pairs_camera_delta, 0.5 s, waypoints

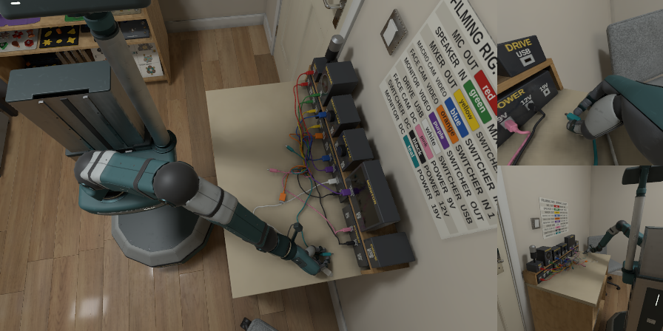R 253 298 952, 74 -6 67, 38 86 -33, 5, tips 16 33 124, 16 60 126, 6 45 63. Base. Camera 996, 4 -38 -92

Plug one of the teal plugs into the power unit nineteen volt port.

position x=-1 y=+1 z=+0 grip=-5 thumb thumb_x=-1 thumb_y=+5 thumb_z=+0 index index_x=+0 index_y=-7 index_z=+0 middle middle_x=+0 middle_y=-1 middle_z=+12 | base forward=+0 left=+0 turn_left=+0.0
